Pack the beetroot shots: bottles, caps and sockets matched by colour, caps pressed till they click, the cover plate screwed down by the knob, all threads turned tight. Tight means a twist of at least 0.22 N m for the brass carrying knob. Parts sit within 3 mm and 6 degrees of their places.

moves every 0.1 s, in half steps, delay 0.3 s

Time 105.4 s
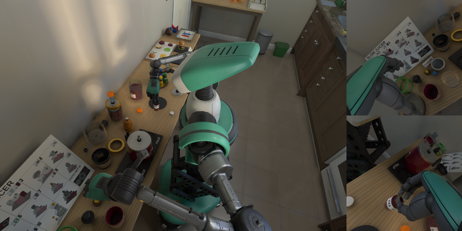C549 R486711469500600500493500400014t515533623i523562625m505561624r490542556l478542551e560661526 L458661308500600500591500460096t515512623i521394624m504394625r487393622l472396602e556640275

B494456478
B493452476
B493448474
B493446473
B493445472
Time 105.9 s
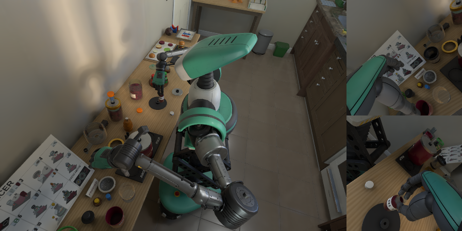C549 R494712491500600500487500401014t515533623i523562625m505561624r490543556l478542551e570661542 L456661333500600500589500454096t515512623i521394624m504394625r487393622l472396602e552640291

B493445472
B493446473
B493449474
Rm501494498 B494453476
B494458479
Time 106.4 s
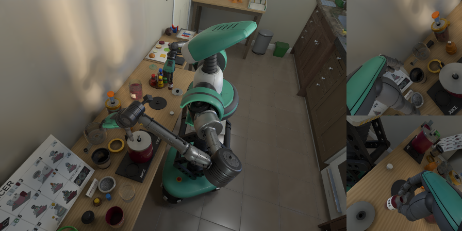C549 R510712525500600500477500403014t515533623i523562625m505561624r490543556l478542551e590661567 L456661371500600500584500445096t515512623i521394624m504394625r487393622l472396602e548640319

B495465482
B496472485
B498479489
B499486494
hold
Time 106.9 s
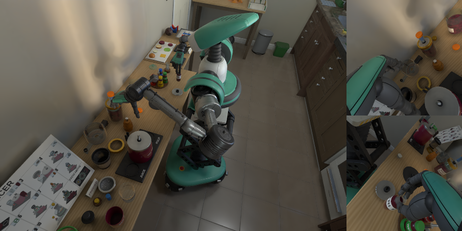C549 R526712551500600500469500405014t515533623i524562625m507562625r490543556l478542551e611661588 L460661402500600500579500438096t515512623i521394624m504394625r487393622l472396602e546640346

hold
hold
hold
hold
hold
